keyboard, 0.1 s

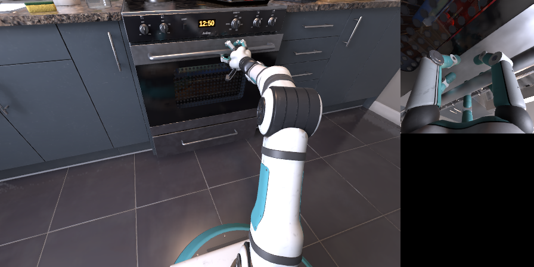R 153 271 926, -29 -5 96, 2 -100 -5, 53, tips 0 -35 146, 32 -11 146, 20 27 146, -20 28 146, -32 -11 146. Base. Head -16 41. Camera 1018, 0 66 75, 100 0 0

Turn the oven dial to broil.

> f1 s1 z20 thumb 0 -3 0 index 2 0 0 middle 1 2 0 ring -1 2 0 little -2 -1 0
